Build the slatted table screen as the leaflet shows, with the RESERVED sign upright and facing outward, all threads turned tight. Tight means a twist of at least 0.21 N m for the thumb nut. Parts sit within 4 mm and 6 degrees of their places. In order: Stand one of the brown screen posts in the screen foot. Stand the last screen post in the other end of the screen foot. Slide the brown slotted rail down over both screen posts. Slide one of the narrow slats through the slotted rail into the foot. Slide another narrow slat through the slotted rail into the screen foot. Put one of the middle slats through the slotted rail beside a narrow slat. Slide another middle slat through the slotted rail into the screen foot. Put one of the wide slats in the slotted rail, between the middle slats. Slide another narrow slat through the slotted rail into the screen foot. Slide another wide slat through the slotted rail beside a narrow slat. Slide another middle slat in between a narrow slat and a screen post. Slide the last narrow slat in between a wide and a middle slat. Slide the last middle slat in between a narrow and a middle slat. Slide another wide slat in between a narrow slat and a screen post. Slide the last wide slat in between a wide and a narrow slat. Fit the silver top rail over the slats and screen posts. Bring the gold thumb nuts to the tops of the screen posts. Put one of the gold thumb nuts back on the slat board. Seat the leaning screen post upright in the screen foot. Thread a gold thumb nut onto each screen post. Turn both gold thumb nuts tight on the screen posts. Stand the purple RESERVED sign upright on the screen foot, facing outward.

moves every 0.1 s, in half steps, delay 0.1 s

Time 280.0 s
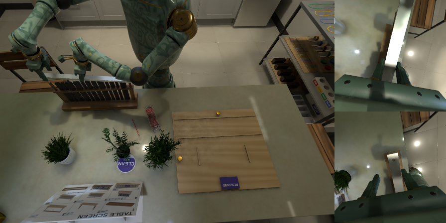C562 R340680398488599500493500600060e365619468 L377689404466594498494500600030e462662385

L500502503503492497500
L500504503501492496500
L500506503501492496500
L502508504502494494500
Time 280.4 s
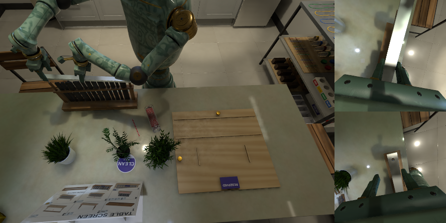C562 R340680398488599500493500600060e365619468 L377691404468595497493501600030e461661385

L502506504502494494500
L500504503
hold
L502498504501494498500
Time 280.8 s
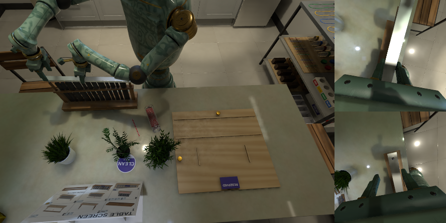C562 R340680398488599500493500600060e365619468 L377693404471596497493500600030e461661386

hold
hold
L500496503
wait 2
L500494503501494498500
L500492503
L502488501501494496500
L502486501502494494500
